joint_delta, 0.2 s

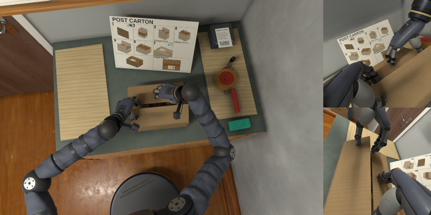R joints 29 56 -3 100 76 -93 -24, 499 -393 971, -7 -6 -100, 76 64 -9, 96, tips 14 -11 123, 23 105 125, 4 107 125, -13 107 122, -28 105 102. L joints 87 -3 -88 80 61 -51 64, 516 -247 995, -10 -33 -94, -83 54 -10, 38, tips 18 -17 124, 21 -71 125, 4 -71 125, -13 -71 121, -27 -73 110. Torso joints 673. Base. Camera 263 -237 2034, 20 -11 -97, -45 -89 0

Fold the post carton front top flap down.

R509503483479503484471500t502497499i500492502m500499500r500500500l500500500 L480504494485497550450507t495504500i500495500m500494500r500495500l500495499 B500500500
